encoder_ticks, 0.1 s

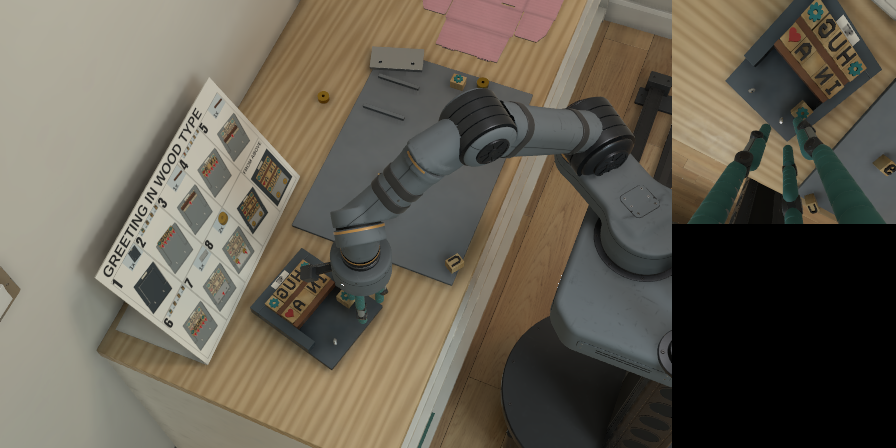R joints 35 -84 44 90 -14 54 138, 465 225 54, 0 0 -100, 97 -24 0, 42. Torso joints 724. Base. Camera 142 825 1644, 24 -40 -88, -91 -41 -6
2446,1095,2547,3066,1886,2662,3620,42,724,0,0,2048

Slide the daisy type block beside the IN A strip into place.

2452,1071,2553,3083,1896,2637,3644,46,724,0,0,2048
